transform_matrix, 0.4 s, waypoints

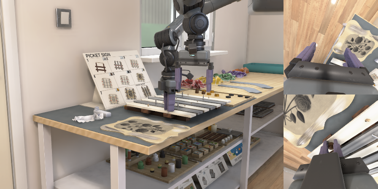R 393 89 54, 0 0 -100, 57 -82 0, 21. L 278 306 182, 0 0 -100, 98 -18 0, 94. Base. Camera 195 1369 354, 24 -95 -19, -97 -24 0
right matrix: 0.824 0.566 -0.001 0.393 0.566 -0.824 0.002 0.089 0.000 -0.002 -1.000 0.054; gripper: 0.021
left matrix: 0.176 0.984 -0.001 0.278 0.984 -0.176 0.000 0.306 0.000 -0.001 -1.000 0.182; gripper: 0.094
base: 0.000 0.000 0.000

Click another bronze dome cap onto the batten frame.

right matrix: 0.824 0.566 -0.003 0.393 0.566 -0.824 0.001 0.088 -0.002 -0.002 -1.000 0.055; gripper: 0.036
left matrix: 0.176 0.984 -0.001 0.278 0.984 -0.176 0.000 0.305 0.000 -0.001 -1.000 0.182
